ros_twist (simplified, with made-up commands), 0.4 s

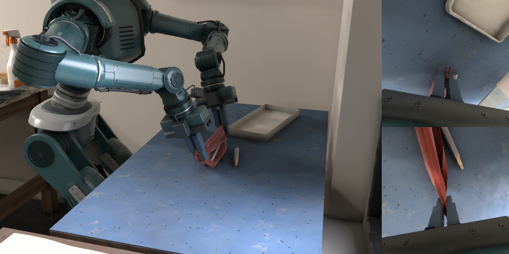R 377 -300 49, 37 13 -92, 91 -23 33, 7. L 419 -101 47, 27 -28 -92, 94 -15 32, 6. Base. Camera 502 -1342 475, -13 94 -32, 99 15 1

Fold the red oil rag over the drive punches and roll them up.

right_twist: {linear: {x: 0.000, y: 0.000, z: 0.000}, angular: {x: 0.00, y: 0.00, z: 0.00}}
right_gripper: {position: 0.007}
left_twist: {linear: {x: 0.000, y: 0.000, z: 0.000}, angular: {x: 0.00, y: 0.00, z: 0.00}}
left_gripper: {position: 0.004}
cmd_vel: {linear: {x: 0.000, y: 0.000}, angular: {z: 0.000}}
